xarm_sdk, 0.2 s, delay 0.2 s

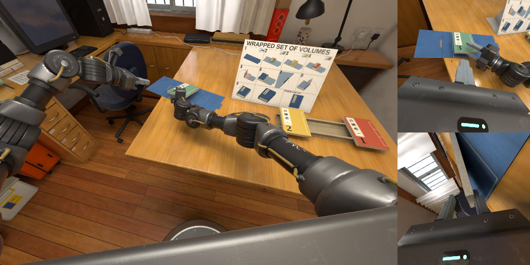R 812 18 58, 97 8 -23, -24 19 -95, 42. L 740 151 175, 51 -65 -56, -78 -62 0, 0. Base. Camera 126 -9 542, 62 -8 -78, -13 -99 0
right.set_servo_cartesian([812.4, 18.5, 57.5, -103.6, 11.8, -87.8])
right.set_gripper_position(321)
left.set_servo_cartesian([740.4, 151.0, 174.7, 179.8, -55.9, -51.5])
left.set_gripper_position(0)
base.move(0.0, 0.0, 0.0)

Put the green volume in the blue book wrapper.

right.set_servo_cartesian([812.5, 17.8, 57.9, -104.1, 12.3, -87.9])
right.set_gripper_position(434)
left.set_servo_cartesian([740.3, 150.9, 175.0, 179.9, -55.9, -51.5])
base.move(-0.3, 0.0, 0.0)
